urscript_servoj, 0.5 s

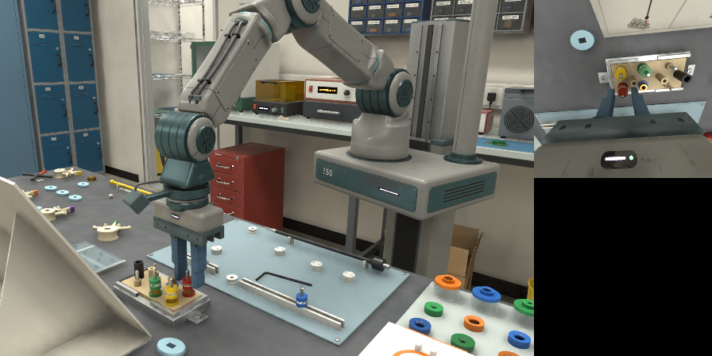R joints -6 58 13 77 -16 47 7, 663 148 49, 1 0 -100, 29 -96 0, 30. Torso joints 544. Camera 922 724 385, -56 -79 -27, -82 57 2
servoj([-0.1046, 1.0058, 0.2313, 1.3353, -0.2709, 0.8238, 0.1227])
rq_move(186)
set_torso([0.544])

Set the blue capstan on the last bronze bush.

servoj([-0.1197, 0.9326, 0.2365, 1.3905, -0.2603, 0.8410, 0.1441])
